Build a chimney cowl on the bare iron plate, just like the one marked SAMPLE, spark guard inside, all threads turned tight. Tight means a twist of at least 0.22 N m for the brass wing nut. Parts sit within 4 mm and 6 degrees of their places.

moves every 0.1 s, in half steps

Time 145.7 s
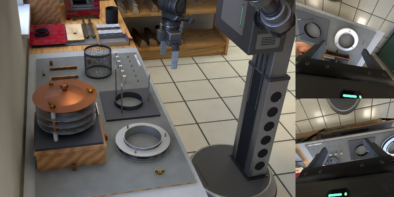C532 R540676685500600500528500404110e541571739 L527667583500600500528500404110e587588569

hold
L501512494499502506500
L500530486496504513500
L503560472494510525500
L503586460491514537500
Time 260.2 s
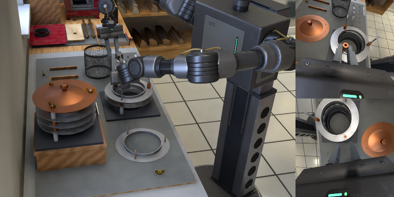C532 R471702664515594469410500457028e481641743 L482709618485560578598500519015e552648538

L500502498
L502506500
hold
hold
hold
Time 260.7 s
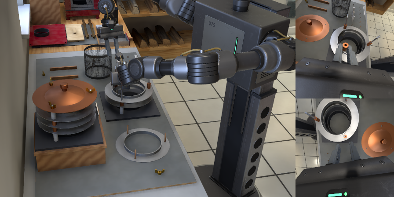C532 R471702664515594469410500457028e481641743 L482710618485560579598500519015e552649537

L500524500
L500552500
L500576500
L500582500
L502572500
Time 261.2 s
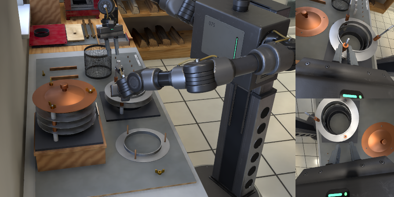C532 R471702664515594469410500457028e481641743 L482725618485560579598500519015e550657539

L500550502
L500528502
L502510502500500500513
hold
hold
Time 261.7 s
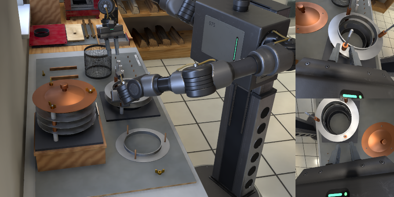C532 R471702664515594469410500457028e481641743 L482730618485560579598500519028e550662540

hold
L500498498
hold
hold
hold
R504500476502500500496 L502480486
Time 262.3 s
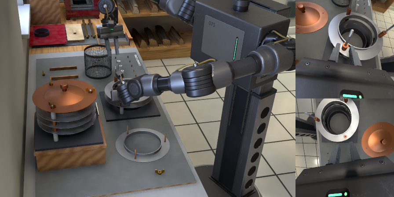C532 R471702664515594469410500457028e481641743 L482730618485560579598500519028e550662540

R509500451506500503500e476468453 L507462471
R515500417508502503500e465448423 L518450454496494497500
R521498394510504504500 L529450448495486495500
R523498378511504506500 L544458449492476490500
R524500374511502506500 L555472453490468486500
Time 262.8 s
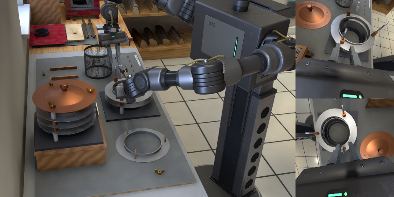C532 R474702644512596475409500458024e472630722 L488720608480563575596498528028e557652529

R522500372509502506500 L561482456489464482500
R524500374509504506500 L560488458489462482500
R524500374509504506500e497466343 L562488460491462480500
R524502376511502506500 L562488460494460479500
R522514376511502504500 L562490460496460477500
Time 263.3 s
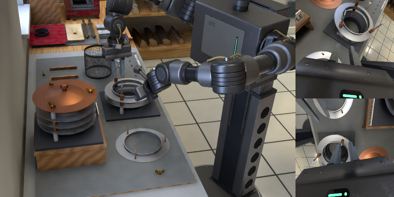C532 R480703612507599485408500460024e468622682 L503716598468573561580486558028e569644516

R521528378510504504500 L560490460498460477500
R520546384509504506500 L560490462500460478500e542472471
R517560391507502505500 L560488462502460478500e543468473
R518572400507502505500 L561490462506460477500
R516582407507502505500 L562488460508458477500
